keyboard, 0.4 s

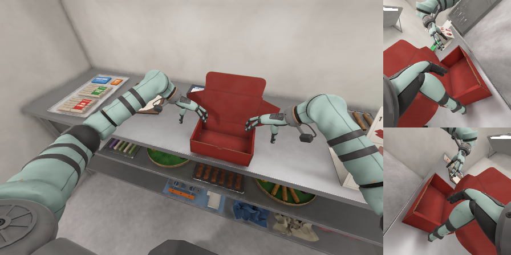R 240 428 389, -10 99 8, -82 -13 55, 81, tips 13 -10 103, 18 87 105, 3 89 106. L -4 429 471, 13 99 0, -99 13 6, 81, tips 13 10 103, 18 -88 105, 3 -90 105. Base. Head 19 41. Camera 1441, -1 70 71, 100 2 0

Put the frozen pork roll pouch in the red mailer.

R> a44 r9 s60 i4 e10 j4 thumb 0 -1 0 L> a2 r10 s75 i1 q10 l5
